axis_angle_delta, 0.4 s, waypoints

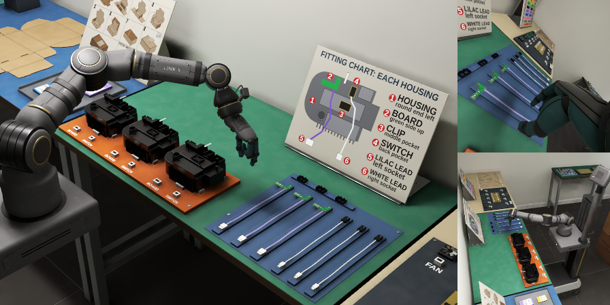R 534 -236 131, 1 0 -100, -16 -99 0, 21, tips 13 15 104, 13 63 105, 5 36 62. Base. Camera -485 -1240 1079, 58 61 -55, 72 -69 -1

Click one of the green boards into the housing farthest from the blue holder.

position: 4.3 -2.3 -0.4; rotation: -0.01 0.00 1.00 28.1; thumb: 0.0 0.0 0.0; index: 0.0 0.0 0.0; middle: 0.0 0.0 -0.1
base: 0.0 0.0 0.0
